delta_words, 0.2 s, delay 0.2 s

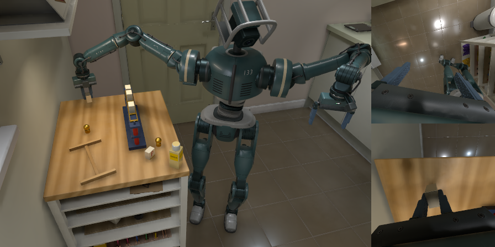R -517 800 1276, 0 100 0, 90 0 44, 25. L 562 636 846, 0 100 0, -98 0 20, 110. Base. Camera 1845, 1 61 79, 100 -2 0

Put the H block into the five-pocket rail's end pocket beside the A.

R right 47 up 36 near 79 ccw 33 close 25 L right 0 B500500500
